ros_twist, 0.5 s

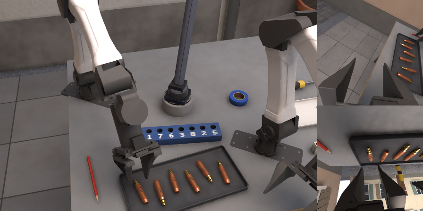R 337 25 59, 43 48 -77, -79 61 -7, 39. L 304 353 109, 63 -44 -64, -55 -83 3, 75. Camera 749 269 741, -67 -30 -68, -40 92 -1

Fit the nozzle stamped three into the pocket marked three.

right_twist: {linear: {x: -0.010, y: -0.006, z: -0.047}, angular: {x: 0.11, y: 0.02, z: -0.07}}
right_gripper: {position: 0.039}
left_twist: {linear: {x: 0.000, y: 0.000, z: 0.000}, angular: {x: 0.00, y: 0.00, z: 0.00}}
left_gripper: {position: 0.075}
